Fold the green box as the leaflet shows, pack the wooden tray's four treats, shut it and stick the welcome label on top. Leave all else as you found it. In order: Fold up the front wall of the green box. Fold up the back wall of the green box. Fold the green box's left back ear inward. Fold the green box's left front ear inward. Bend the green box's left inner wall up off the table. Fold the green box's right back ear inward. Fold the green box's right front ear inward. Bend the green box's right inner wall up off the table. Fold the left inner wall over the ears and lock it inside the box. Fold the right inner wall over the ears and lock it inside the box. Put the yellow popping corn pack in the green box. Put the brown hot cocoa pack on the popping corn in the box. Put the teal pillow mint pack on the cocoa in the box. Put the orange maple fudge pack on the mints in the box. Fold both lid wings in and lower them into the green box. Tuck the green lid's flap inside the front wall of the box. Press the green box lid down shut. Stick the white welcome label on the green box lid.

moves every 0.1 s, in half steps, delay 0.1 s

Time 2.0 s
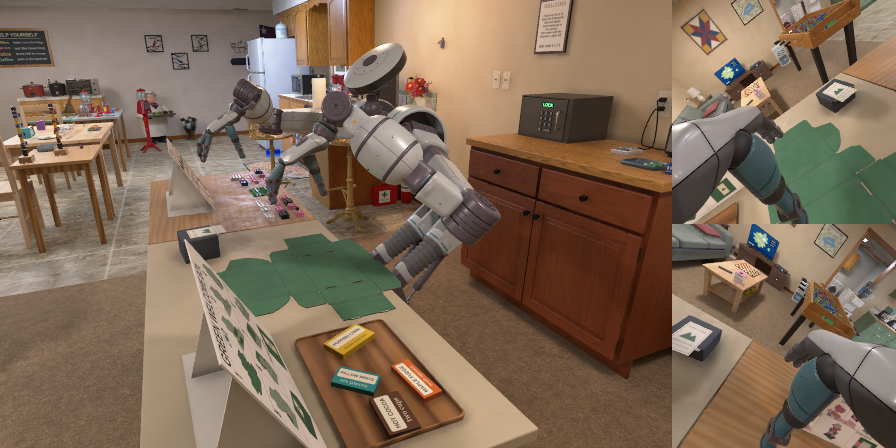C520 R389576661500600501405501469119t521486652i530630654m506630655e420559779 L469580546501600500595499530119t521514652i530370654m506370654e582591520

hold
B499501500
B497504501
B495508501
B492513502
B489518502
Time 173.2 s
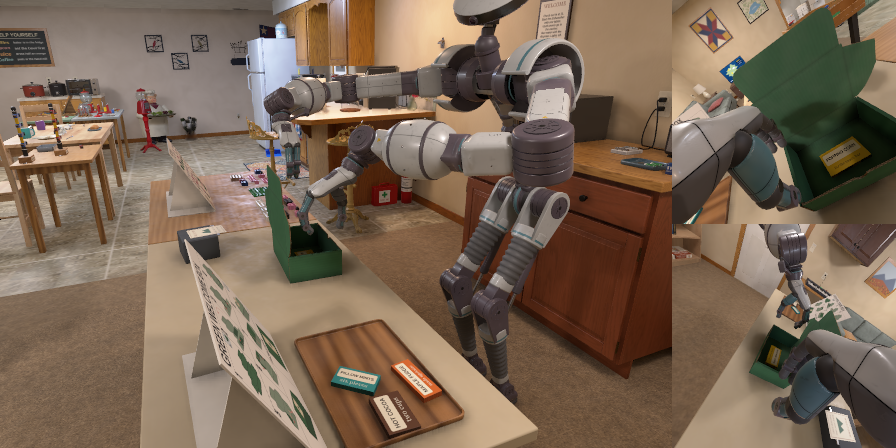C520 R458583624500600500523500403034t522531653i529586654m506586655e507522744 L490603538497600499594503533072t521488653i530396654m506396654e607540475

L551508395e596478465
L545506391e590478471
L535504386e580476477
L529504386e574476481
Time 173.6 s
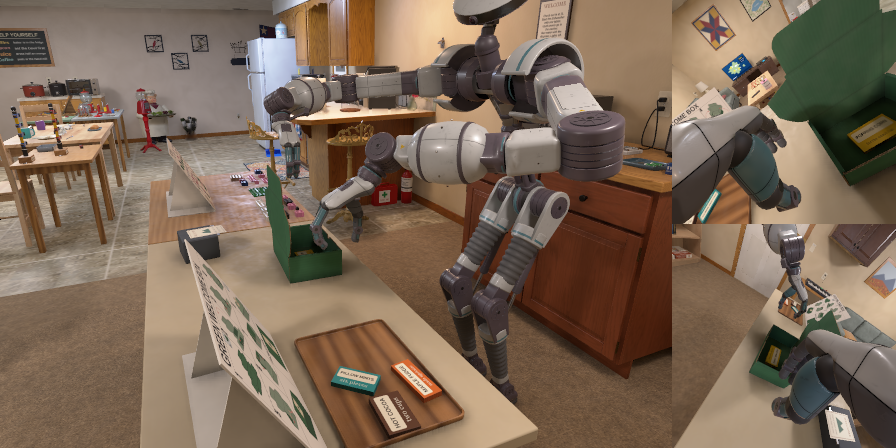C520 R458583625500600500523500403034t522531653i529586654m506586655e507522744 L499605516498600499594503533072t521488653i530396654m506396654e626535468

L525504386e566478485
L524502384e560480489
L524504384e556480491
L524502384
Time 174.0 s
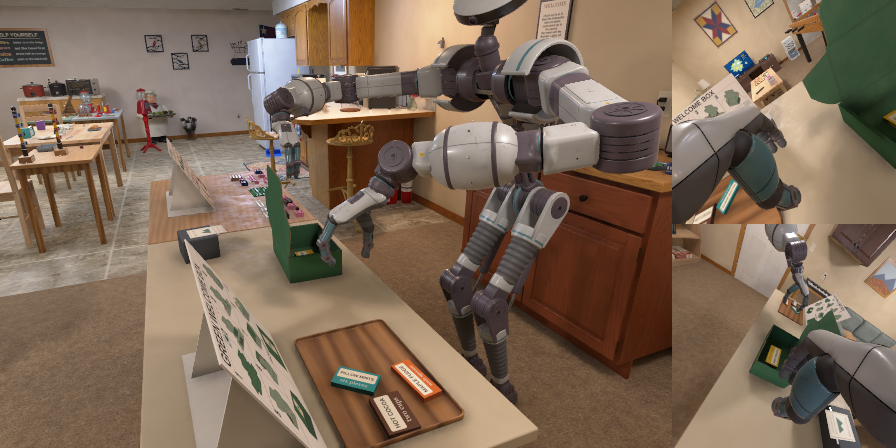C520 R458583625500600500523500403034t522531653i529586654m506586655e507522744 L504605492498600499594502533072t521488653i530396654m506396654e638531466

L524502384500500500500
L524502384
L524502384
L524504384e526486498
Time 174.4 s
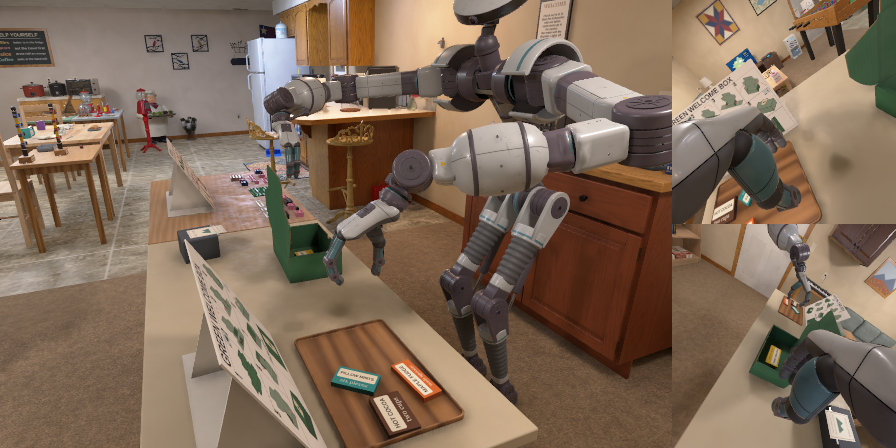C520 R458583625500600500523500403034t522531653i529586654m506586655e507522744 L508606469498600499594502533072t521488653i530396654m506396654e646529465

L524504384e520486498
L524502384e516488498
L525504386500502500500
L523502386
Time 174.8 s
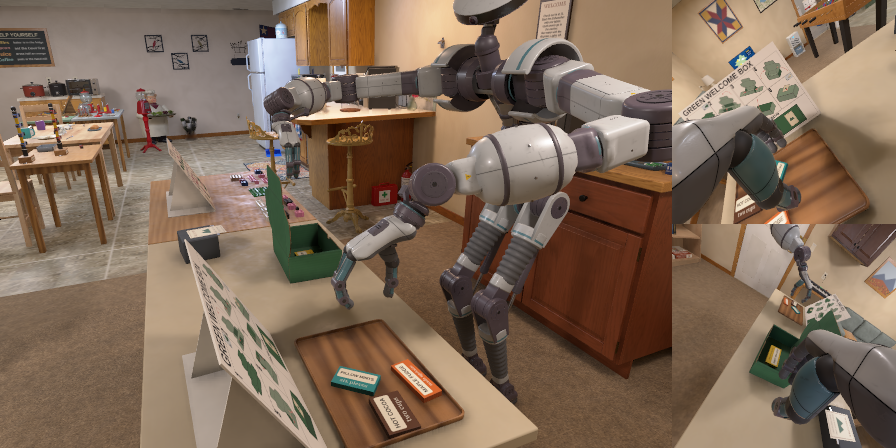C520 R458583625500600500523500403034t522531653i529586654m506586655e507522744 L512607446498600500595502532072t521489653i530396654m506396654e649527464

L524502384
L526504384
L526506384
L523512388e476506502
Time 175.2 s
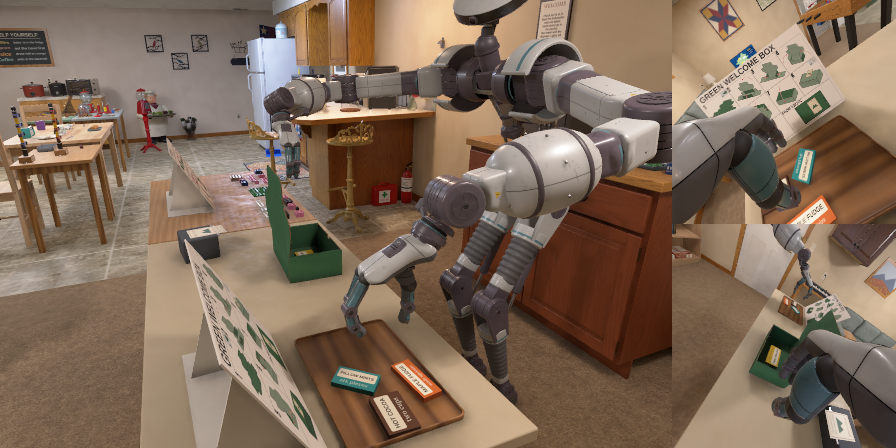C520 R458583625500600500523500403034t522531653i529586654m506586655e507522744 L517607422498600500595502532072t521489653i530396654m506396654e648528465

L521530394
L519548398
L519570408
L517574420
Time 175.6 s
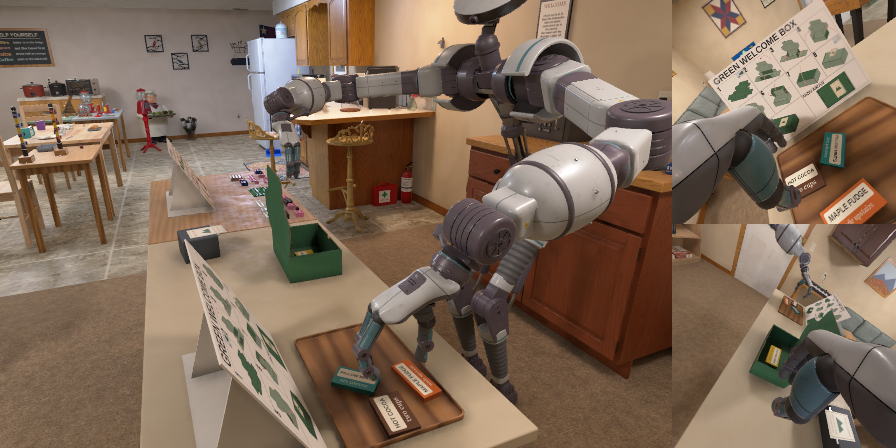C520 R458583625500600500523500403034t522531653i529586654m506586655e507522743 L520616401497600500595502532072t521489653i530396654m506396654e639533466

L511552452
L504522482
hold
L502500502
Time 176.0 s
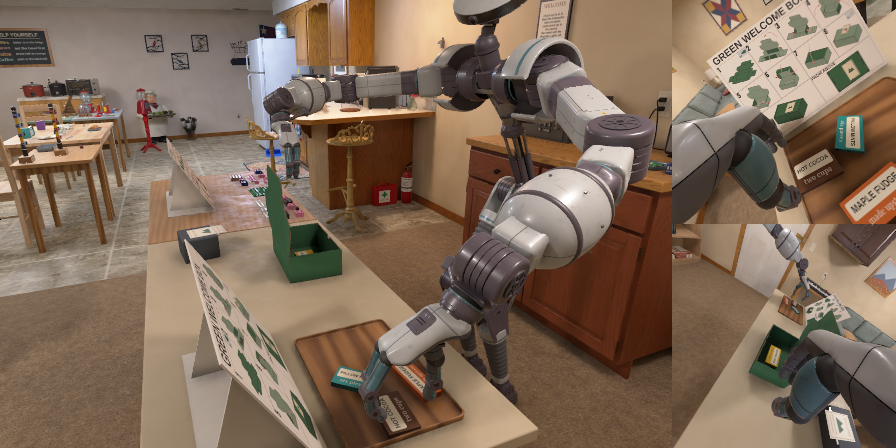C520 R458583624500600500523500403034t522531653i529586654m506586655e507522743 L522622395497600500595503532072t521489653i530396654m506396654e634538468

hold
L496510508
L490522526500498500500
L487532540
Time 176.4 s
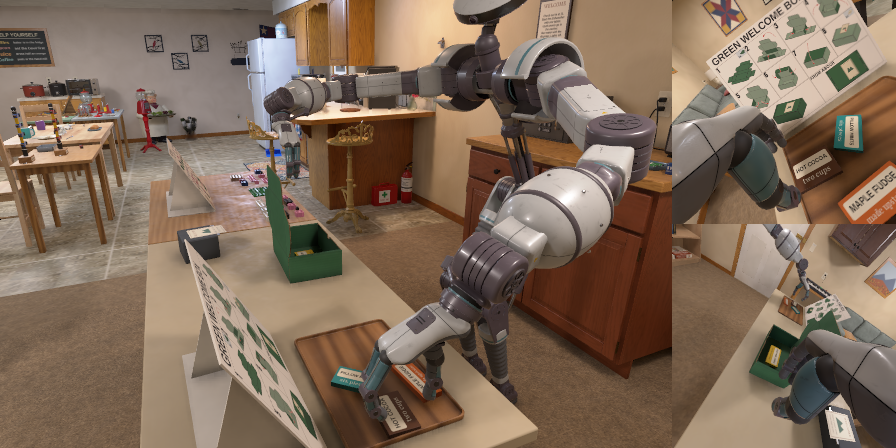C520 R458583624500600500523500403034t522531653i529586654m506586655e507522743 L521624397498600500595502532072t521489653i530396654m506396654e635538468

L485536546500498500500e508498498
L488532536500498500500e502500498
L494530518
L498528504
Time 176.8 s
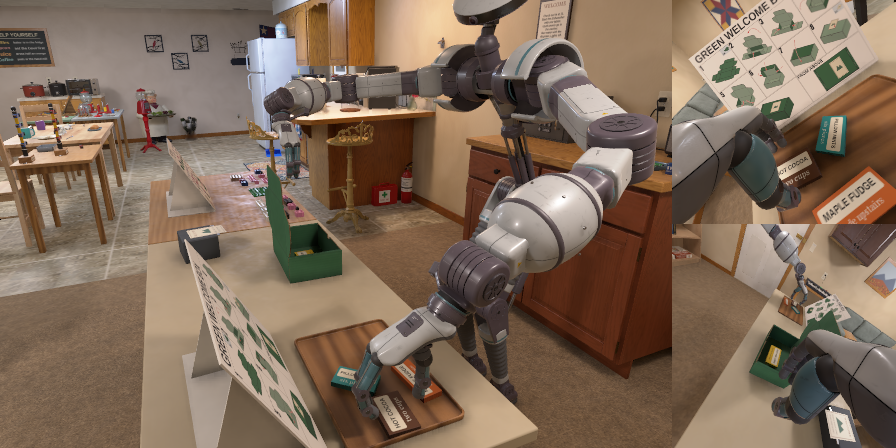C520 R458583625500600500523500403034t522531653i529586654m506586655e507522744 L519631404498600499594502534072t521489653i530396654m506396654e635539467

L500526500
L500526500
L500524500
L500520500
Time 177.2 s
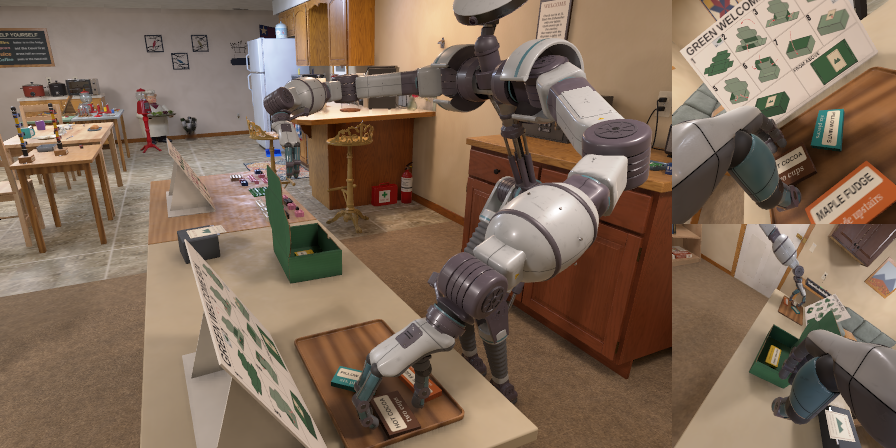C520 R458583625500600500523500403034t522531653i529586654m506586655e507522744 L519636404498600500594502534072t521489653i530396654m506396654e634542468

L500510500
Lt500496500i500504500m500503500
L500510500t500494500i500505500m500505500
Li500505500m500505500
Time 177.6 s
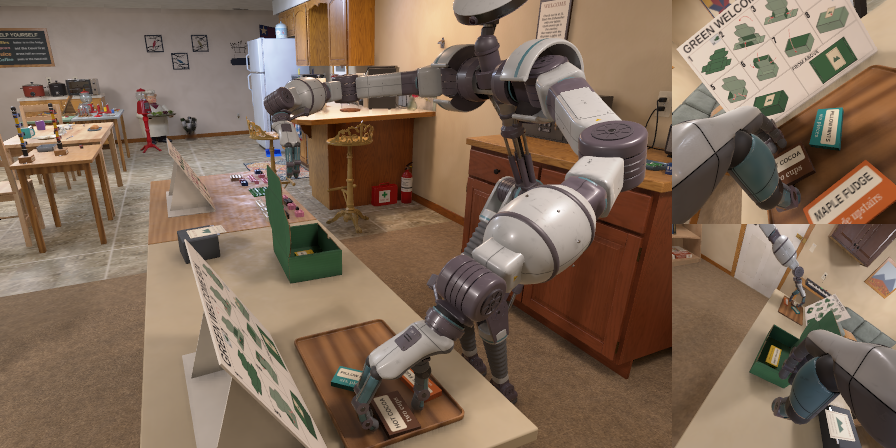C520 R458583625500600500523500403034t522531653i529586654m506586655e507522744 L519636404498600500594501534069t521488653i530399654m506398654e633542469

Li500505500m500505500
Li500505500m500505500
Lt500494500i500505500m500505500
Li500505500m500505500
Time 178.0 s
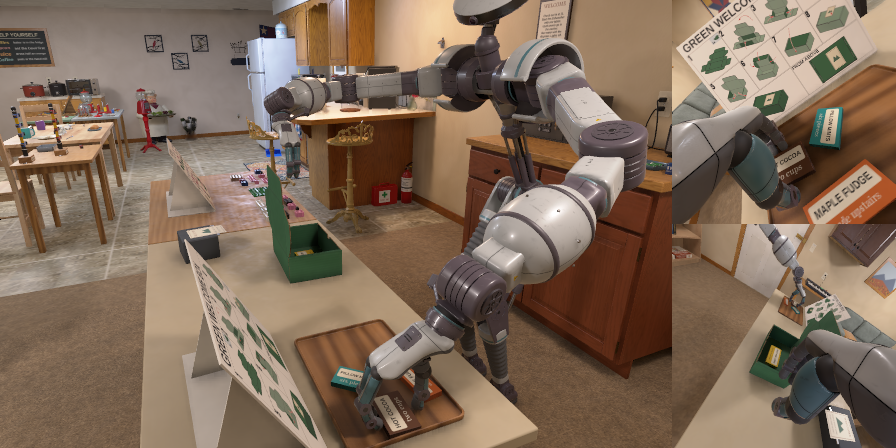C520 R458583625500600500523500403034t522531653i529586654m506586655e507522743 L519636404499600500594501534062t521487653i529405654m506405654e633542469

Li500504500m500505500
Lt500494500i500504500m500505500
Lt500493500i500504500m500505500
Li500504500m500505500
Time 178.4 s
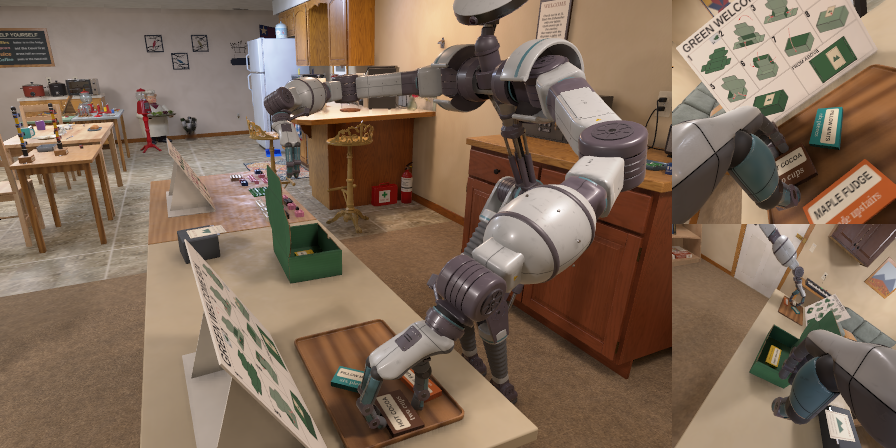C520 R458583625500600500523500403034t522531653i529586654m506586655e507522744 L519636404499600500594501534056t521487653i529410654m506410655e633542469

Lt500498500i500504500m500499500
Lt500495500i501500500m500500499
Lt501491500i500502500m500502500
Lm500502500
Lt501490500m500502500
Li500503499m500503499
Lt500490499
hold
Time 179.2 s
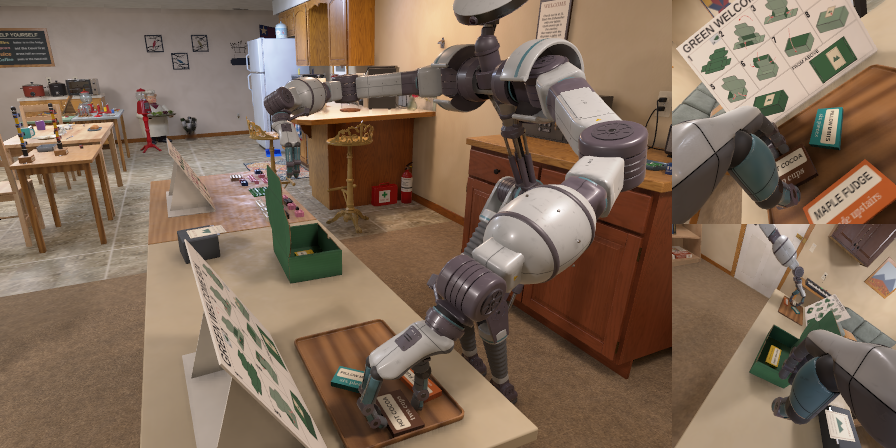C520 R458583625500600500523500403034t522531653i529586654m506586655e507522744 L519636404499600500594501534054t521487653i530412654m506412654e633542469

hold
L498500500
L498484502
L496448512
L494412524e536448484
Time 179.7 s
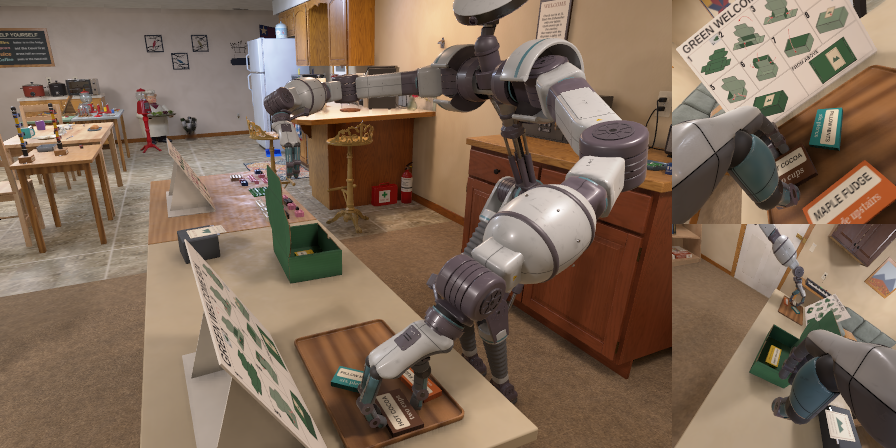C520 R458583624500600500523500403034t522531653i529586654m506586655e507522744 L519635404498600500594502534054t521485653i530412654m506411654e635540468

L490394538
L487400552
L483426572
L481452588
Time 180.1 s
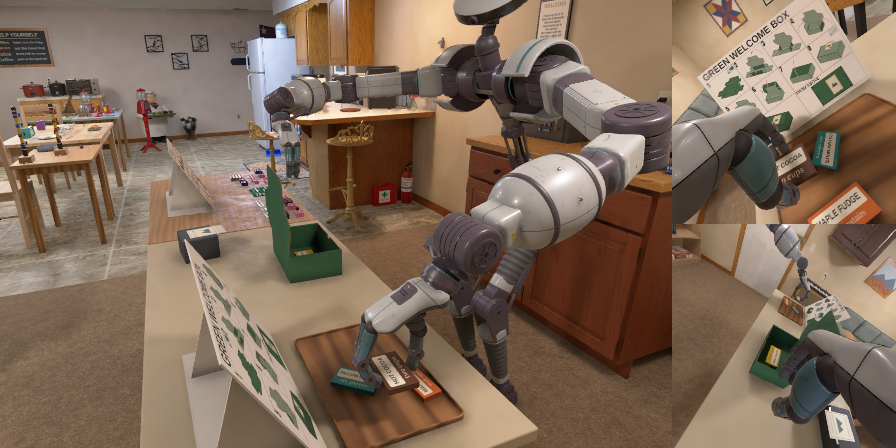C520 R458583625500600500523500403034t522531653i529586654m506586655e507522744 L517615413498600499594503534054t521485653i530411654m506411654e643530465

L479476602
L477486608e514486498
L477492610e506488498
L477494610
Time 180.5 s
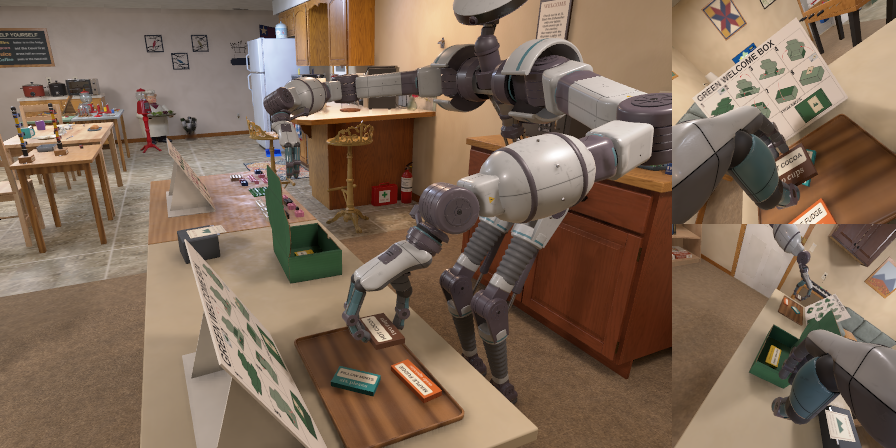C520 R458583625500600500523500403034t522531653i529586654m506586655e507522743 L513610433498600499594503534053t521485653i530411654m506411654e647527464

L479498610
L477494610
L477494610500502500500
L477494610e482504502
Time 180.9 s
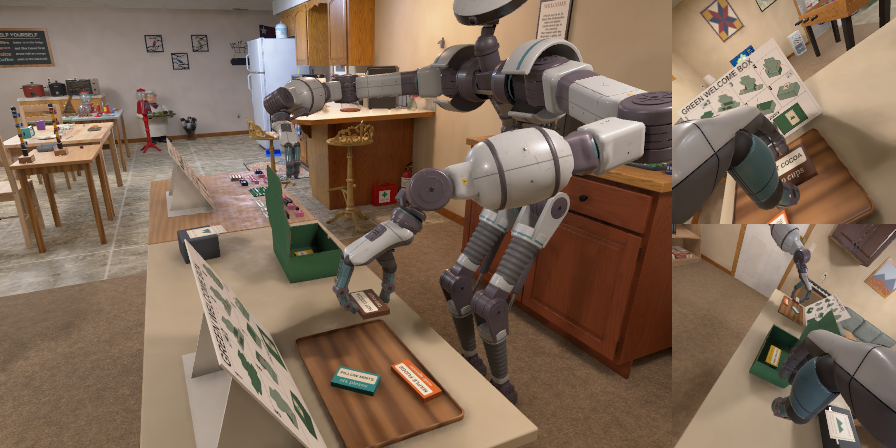C520 R458583625500600500523500403034t522531653i529586654m506586655e507522744 L509608456498600499594503534053t521485653i530411654m506411654e646528465

L479494610e476502502
L479494610e472504502
L479498612e466512504
L477494610e462514503
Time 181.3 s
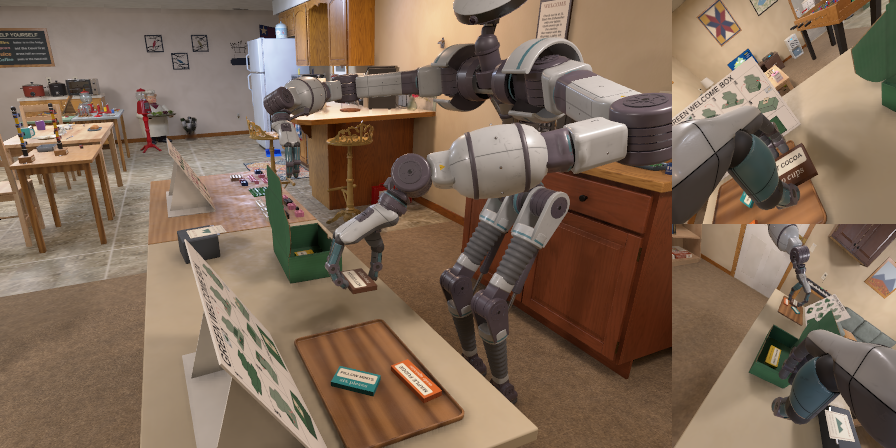C520 R458583625500600500523500403034t522531653i529586654m506586655e507522743 L505607478498600499594503533053t521485653i530411654m506411654e641529465

L477492610e456514505
L479496610e452516507
L477492610e448514509
L477494610502502500500e444516511
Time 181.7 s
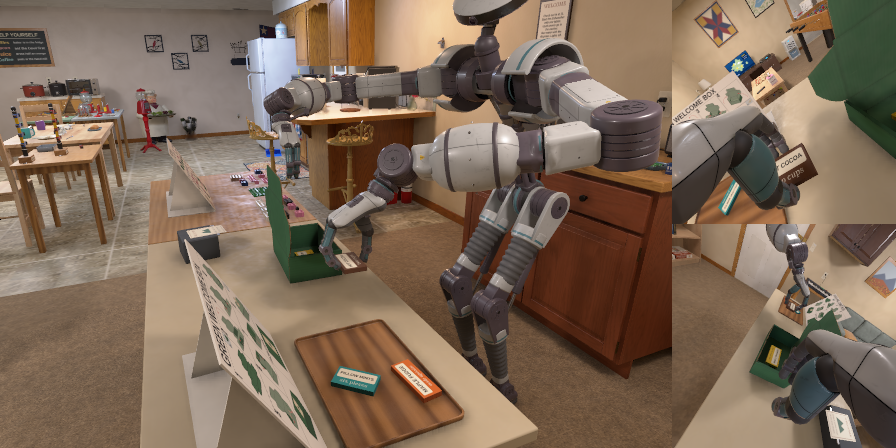C520 R458583625500600500523500403034t522531653i529586654m506586655e507522743 L501606500497600499594503533053t521485653i530411654m506411654e631532467

L477496610e438520515
L471494610e430520519
L465494608e420520523
L459498603e412520529
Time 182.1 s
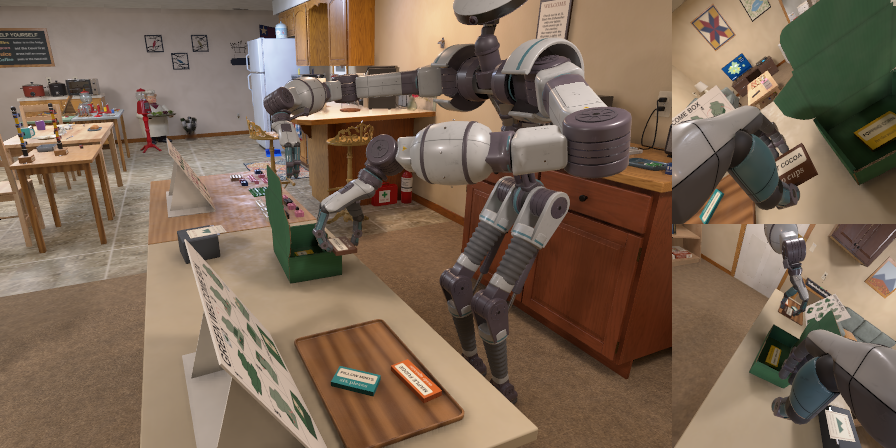C520 R458583625500600500523500403034t522531653i529586654m506586655e507522743 L496605522497600500595503532053t521485653i530411654m506411654e617536470

L451496601e408520535
L447494599e405518541
L447496599e405520545
L449498599e407518549
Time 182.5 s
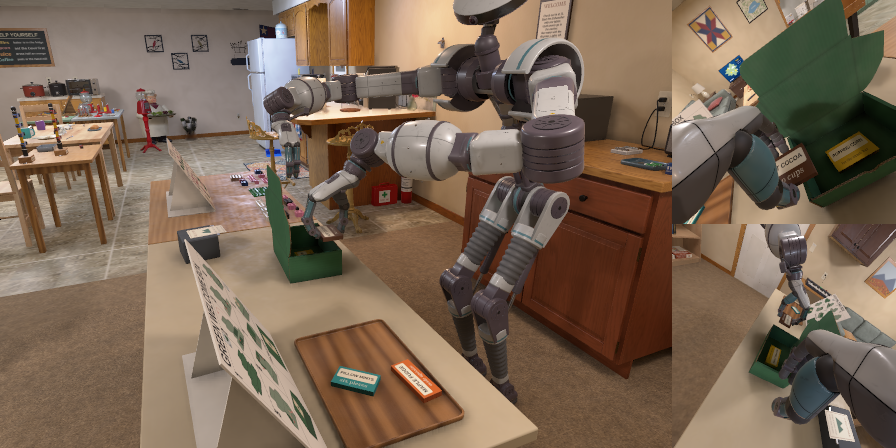C520 R458583625500600500523500403034t522531653i529586654m506586655e507522743 L486604543498600500595502532053t521485653i530411654m506411654e599540478

L447496599500502500500e409516553
L447502593e413516557
L451532569e433526551
L457566539e455536543
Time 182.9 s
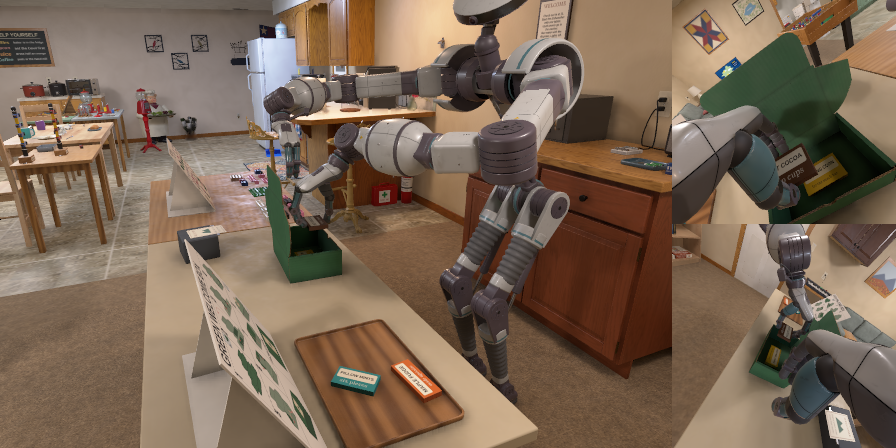C520 R458583625500600500523500403034t522531653i529586654m506586655e507522743 L476604562498600500595502532053t521485653i530411654m506411654e582544489

L474596514e482546532
L490608502e500552522
L500600496e508548516
L502584498e508540512
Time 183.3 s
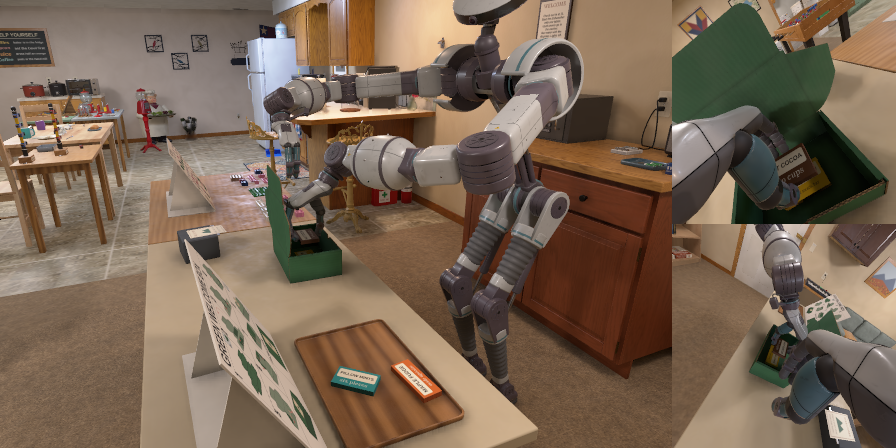C520 R458583625500600500523500403034t522531653i529586654m506586655e507522743 L471623566499600500595501532053t521485653i530411654m506411654e580553495

L502556498
L502536498t501492500i500504500m500504499
L500514498
hold
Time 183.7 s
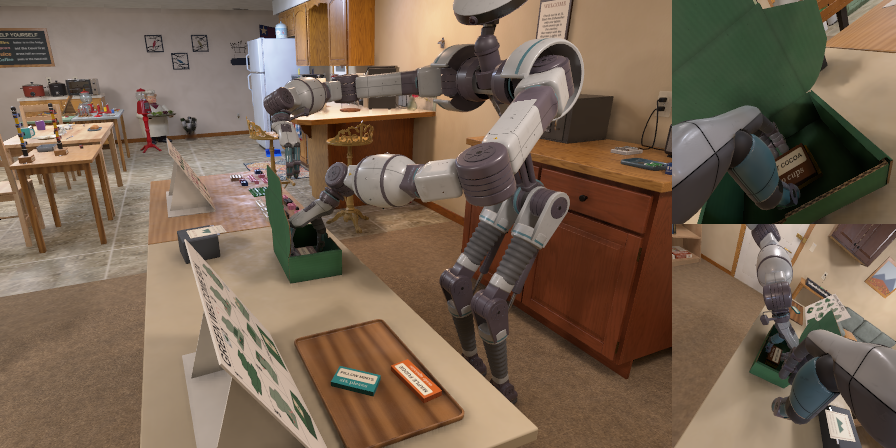C520 R458583625500600500523500403034t522531653i529586654m506586655e507522744 L471633566498600500595502532053t521485653i530411655m505411654e581557496

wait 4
Lt500494500i500503499m500503499
Lt500498500i500501500m500501500
Lt500501500i500499500m500499500
hold
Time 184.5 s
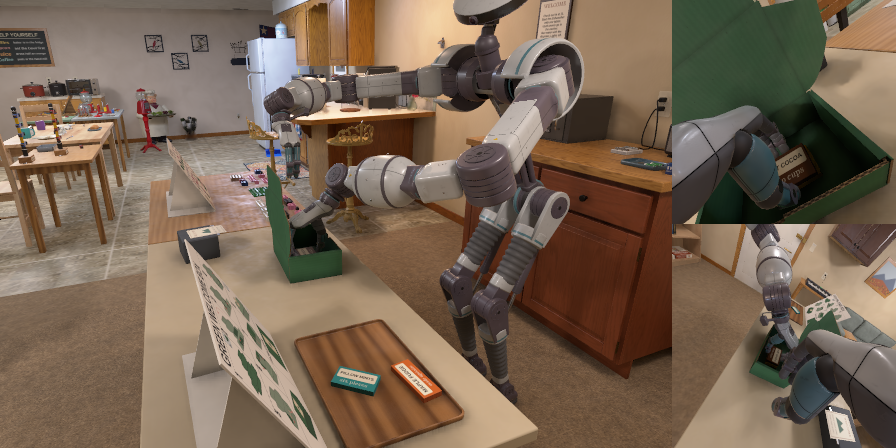C520 R458583625500600500523500403034t522531653i529586654m506586655e507522743 L471633566498600500595502532055t522486653i530411655m505411655e581557496

Lt500501500i500499500m500499500
Lt500501500i500499500m500499500
Lt500503500i500497500m500497500
Lt500505500i500492500m500492500
L500498500t500503500i500490500m500490500
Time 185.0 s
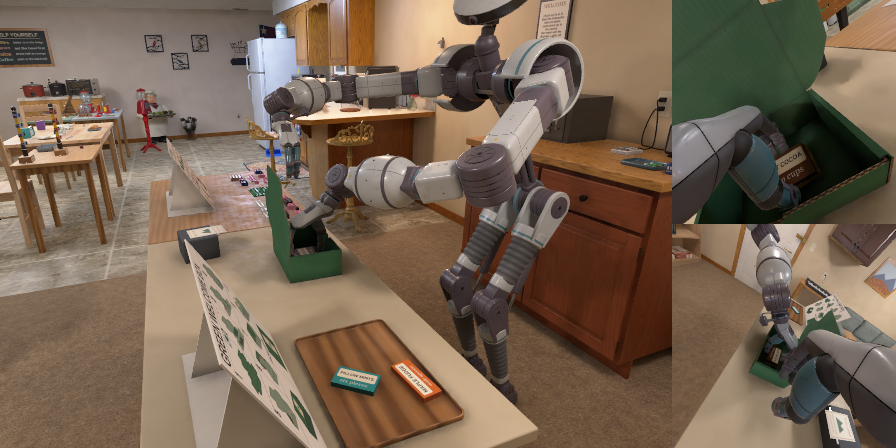C520 R458583625500600500523500403034t522531653i529586654m506586655e507522743 L471634566498600500595502532060t521489653i530408655m505408655e581557496

Lt500499500
L500492500i500497500
L500454500t500497500
L500412500t500497500m501499500e494458484
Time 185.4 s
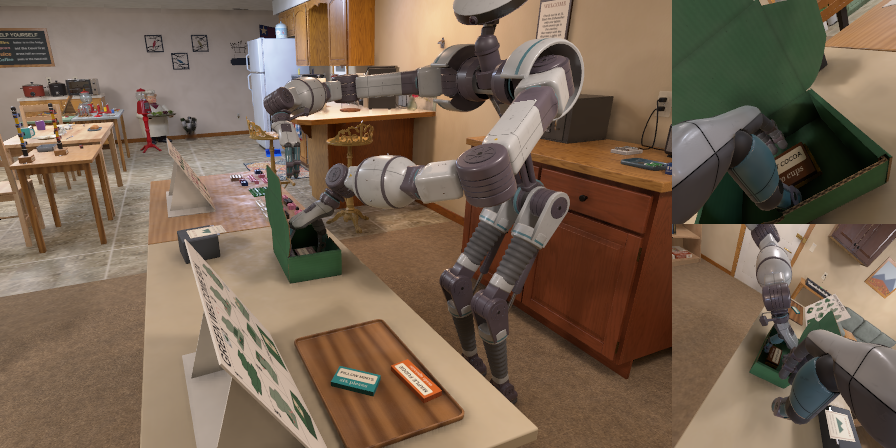C520 R458583625500600500523500403034t522531653i529586654m506586655e507522744 L471632566498600500595502532069t521489653i530399655m505399655e581556495

L504386502t500497500m501500500e492444480
L510386502t500497500e496444480
L524396490500496498500e508450476
L536412470500492498500t500499500e524456468
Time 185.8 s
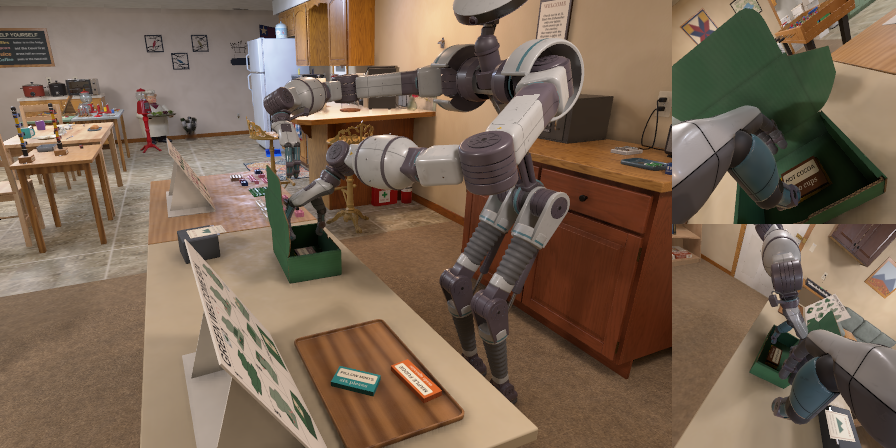C520 R458583625500600500523500403034t522531653i529586654m506586655e507522744 L472611566497600500595503532066t522486653i530399655m506399655e581545491

L549454439500486498500e549472459
L551486413500482500500e565486453
L553506397500478500500e575494453
L553510397500478500500e579494457
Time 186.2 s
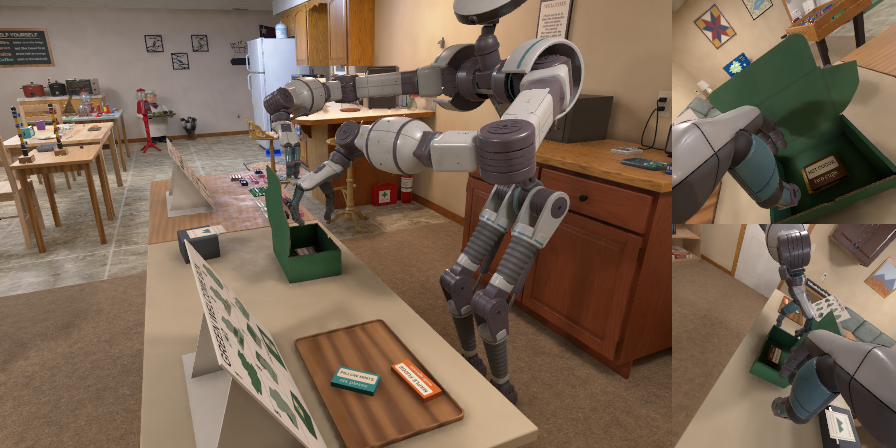C520 R458583625500600500523500403034t522531653i529586654m506586655e507522744 L482602552497600499591503541066t522485653i530399655m506399655e593542482

L553508397500478498500e579490461
L553508399500480498500e576488465
L549512397500478498500e572490469
L543506395500478500500e570488473
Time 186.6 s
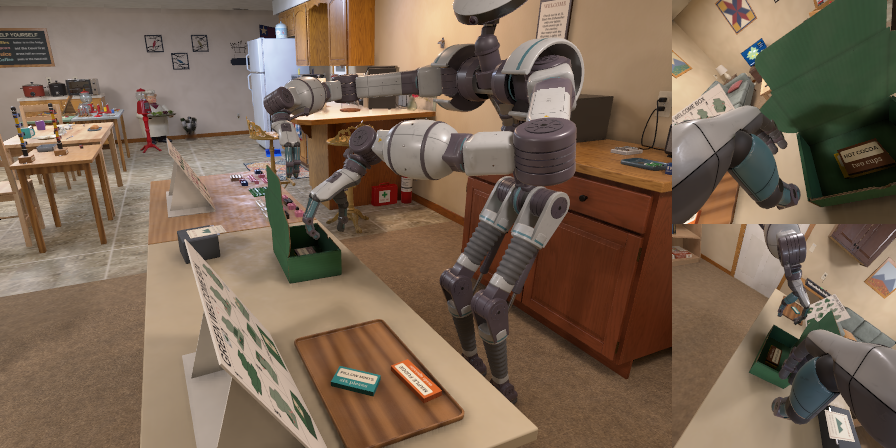C520 R458583625500600500523500403034t522531653i529586654m506586655e507522744 L492604532498600499584502554066t522485653i530399655m506399655e609540474

L535504390500478500500e564486477
L527504388498480500500e558486481
L521504386498480500500e550488485
L520504386500478500500e544488487
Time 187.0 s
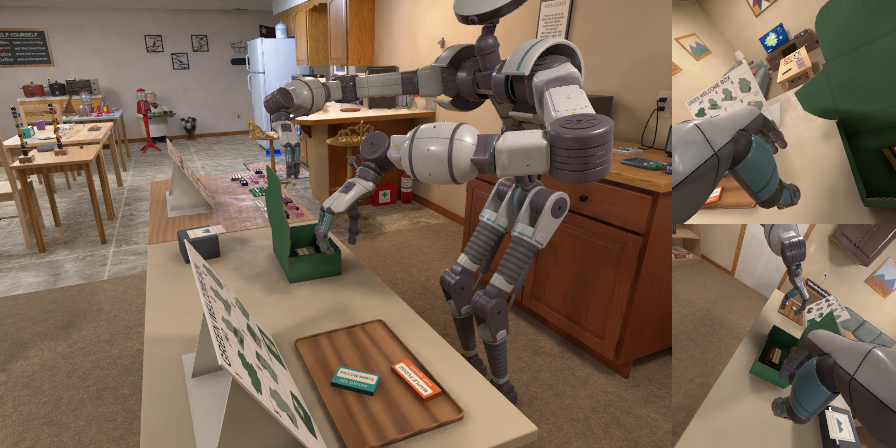C520 R458583625500600500523500403034t522531653i529586654m506586655e507522744 L499605509498600499575502566066t522485653i530399655m506399655e621537470

L519506388500478498500e540488489
L520502386500478500500e536488490
L520502386498478500500e534488492
L520504386498478500500e530492492
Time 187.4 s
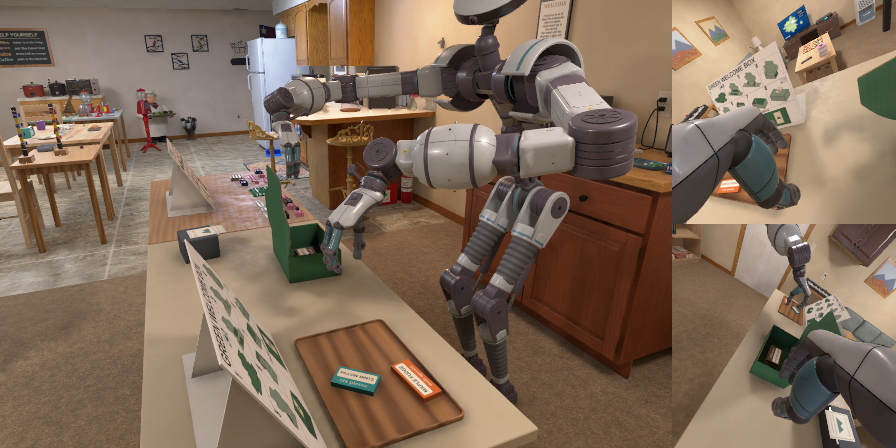C520 R458583625500600500523500403034t522531653i529586654m506586655e507522743 L502606486499600499564502577066t522485653i530399655m506399655e629535468

L518502386498480500500e526492494
L520504386500480500500e522494496
L519502388500478502500e518492496
L519504388500478500500e512494498
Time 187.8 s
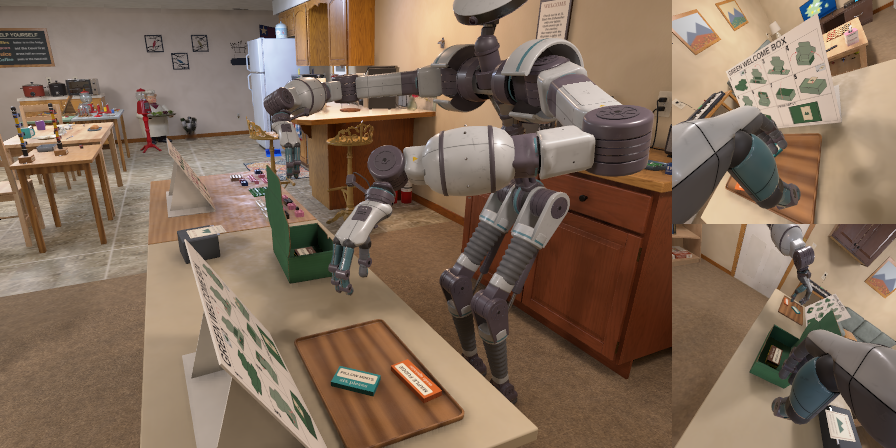C520 R458583625500600500523500403034t522531653i529586654m506586655e507522744 L505606463499600499552502586066t522485653i530399655m506399655e633533467

L521508388498480500500e508498498
L517510388498482500500e504500500
L519532394498484500500e500510502
L515548402498490500500e494514504
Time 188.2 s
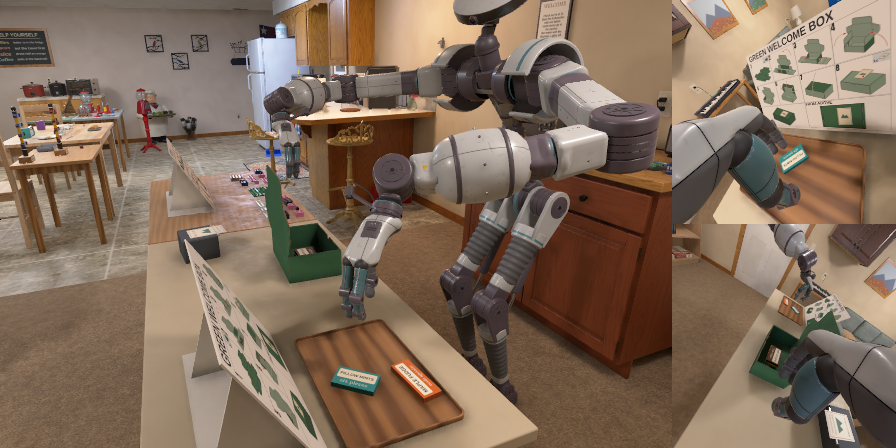C520 R458583625500600500523500403034t522531653i529586654m506586655e507522744 L509609440500600499539501592066t522485653i530399655m506399655e634533466

L513566410498494502500e492518504
L513570422498498502500
L509552452
L502520482
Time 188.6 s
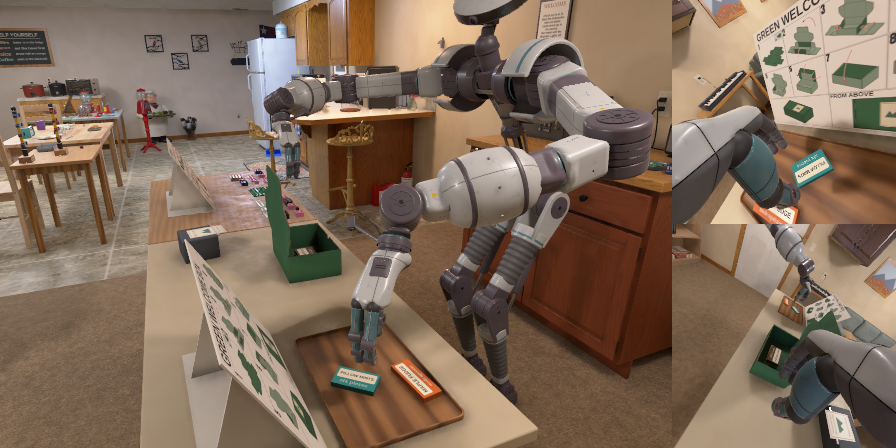C520 R458583625500600500523500403034t522531653i529586654m506586655e507522744 L512621423500600499536501593066t522485653i530399655m506399655e632537467

hold
hold
L500500502
hold
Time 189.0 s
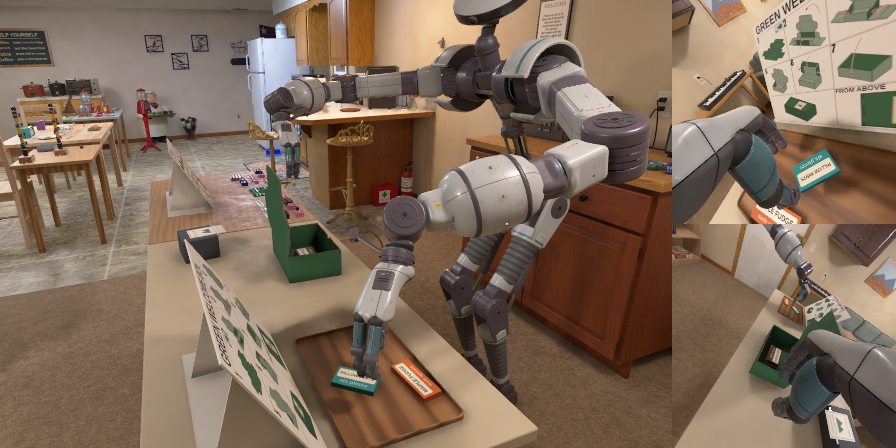C520 R458583625500600500523500403034t522531653i529586654m506586655e507522744 L512622422499600498536502593066t522485653i530399655m506399655e632537467

hold
L502498500
hold
hold
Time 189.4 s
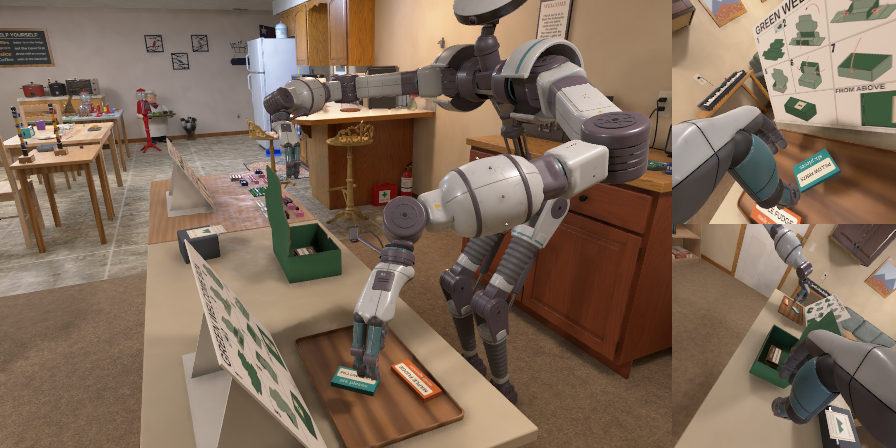C520 R458583625500600500523500403034t522531653i529586654m506586655e507522743 L512622422499600498536502593066t522485653i530399655m506399655e633537467

hold
hold
L484516508
L468528514
